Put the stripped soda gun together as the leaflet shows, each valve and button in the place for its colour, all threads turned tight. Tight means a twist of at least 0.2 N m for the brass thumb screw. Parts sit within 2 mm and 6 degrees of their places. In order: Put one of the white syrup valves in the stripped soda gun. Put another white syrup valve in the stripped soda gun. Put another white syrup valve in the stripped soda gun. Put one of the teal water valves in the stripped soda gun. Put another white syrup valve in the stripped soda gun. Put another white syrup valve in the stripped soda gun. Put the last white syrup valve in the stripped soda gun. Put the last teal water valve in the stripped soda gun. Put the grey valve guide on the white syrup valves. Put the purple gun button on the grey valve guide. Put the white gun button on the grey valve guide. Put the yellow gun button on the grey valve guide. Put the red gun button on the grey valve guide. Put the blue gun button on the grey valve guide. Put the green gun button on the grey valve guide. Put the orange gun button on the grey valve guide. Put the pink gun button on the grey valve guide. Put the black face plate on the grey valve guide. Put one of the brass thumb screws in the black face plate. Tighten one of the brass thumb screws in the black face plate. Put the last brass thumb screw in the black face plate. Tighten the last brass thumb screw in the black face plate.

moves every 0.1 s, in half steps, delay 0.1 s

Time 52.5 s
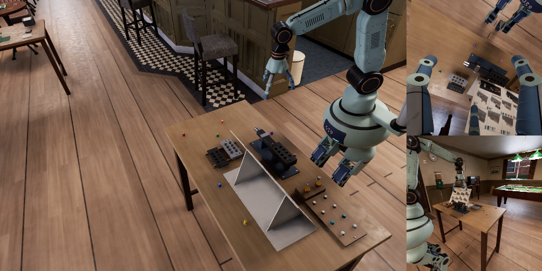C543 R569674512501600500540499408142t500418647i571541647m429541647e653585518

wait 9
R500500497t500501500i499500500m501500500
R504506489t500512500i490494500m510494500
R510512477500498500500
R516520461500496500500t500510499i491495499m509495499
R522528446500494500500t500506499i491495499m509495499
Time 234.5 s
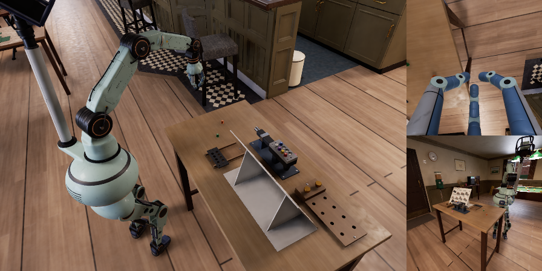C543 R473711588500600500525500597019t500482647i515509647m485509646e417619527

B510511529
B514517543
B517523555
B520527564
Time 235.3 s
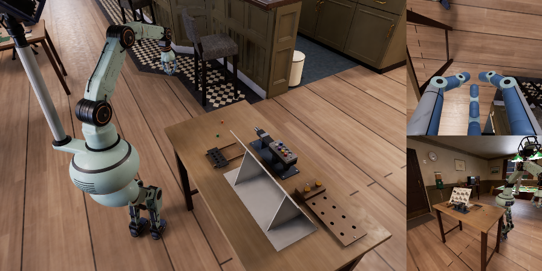C543 R420711638500600500491500600019t500482647i515509647m485509646e387619562

B519525562
B517522555
B513517543
B509511529
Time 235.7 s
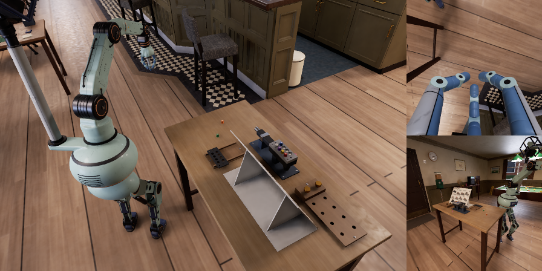C543 R389711655500600500475501597019t500482647i515509647m485509646e369619575

B504505514
B502501502
B504501495
B508502491
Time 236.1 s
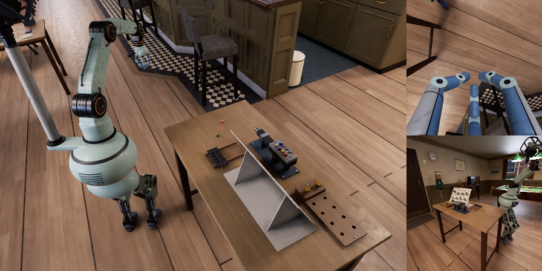C543 R385711657500600500473500596019t500482647i515509647m485509646e367619577

B513503487
B517505484
B520506480
B524507476
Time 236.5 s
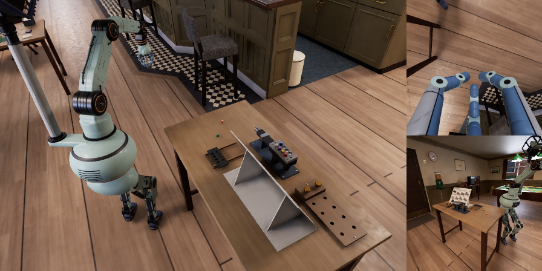C543 R391711662500600500478500597019t500482647i515509647m485509646e369619583

B527507472
B531508469
B535509464
B539510460
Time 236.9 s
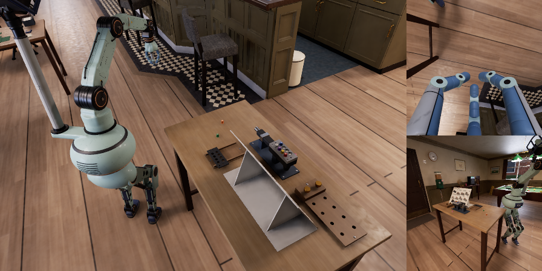C543 R403711671500600500487500599019t500482647i515509647m485509646e373619595

B541510457
B544510454
B548511451
B552512448
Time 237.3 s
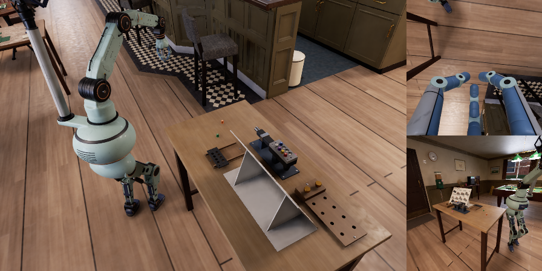C543 R422711682500600500501500600019t500482647i515509647m485509646e382619611

B555513445
B555513443
B558514440
B561514438
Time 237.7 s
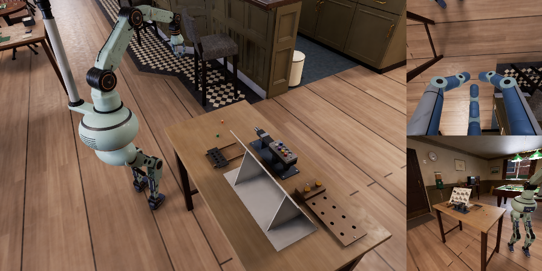C543 R447711693500600500518500598019t500482647i515509647m485509646e396619629

B564514435
B566514432
B566515432
B568515431
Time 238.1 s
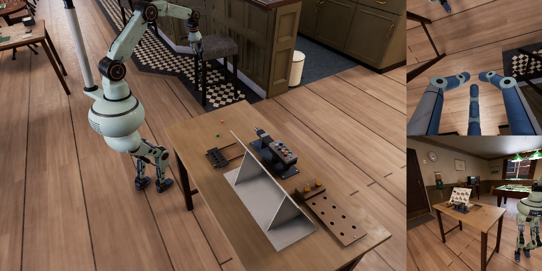C543 R479711699500600500538500593019t500482647i515509647m485509646e416619647

B569515430
B572516427
B572516427
B575516424
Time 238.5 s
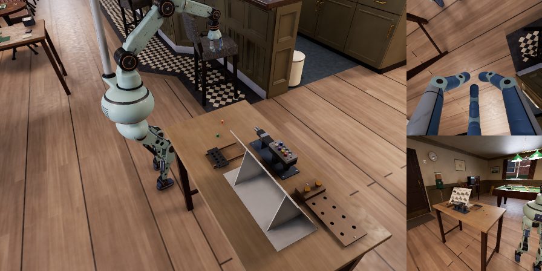C543 R513711698500600500557500582019t500482647i515509647m485509646e440619661

B575516423
B575516423
B574516425
B575516423
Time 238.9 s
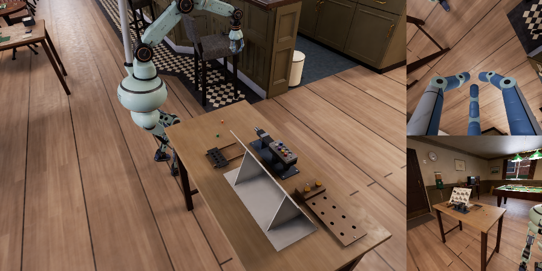C543 R549711689500600500574500567019t500482647i515509647m485509646e469619670

B573515425
B574516425
B572516426
B571515427
